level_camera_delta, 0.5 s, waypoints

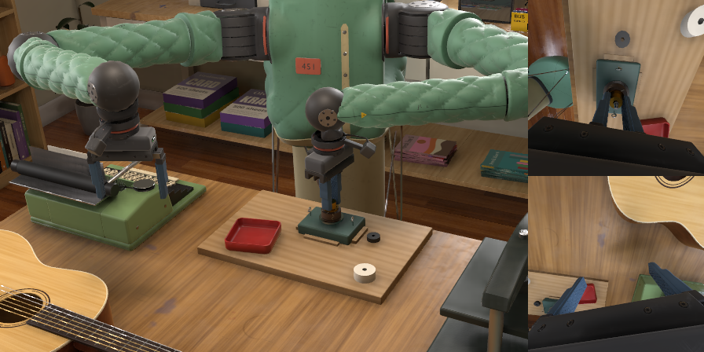R -299 717 1327, 0 100 0, -99 0 15, 110. L 76 859 1487, 0 100 0, -63 0 -78, 21. Camera 949, -4 47 88, 100 7 0

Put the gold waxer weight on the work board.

R500500500500500500500 L489448507500500500479
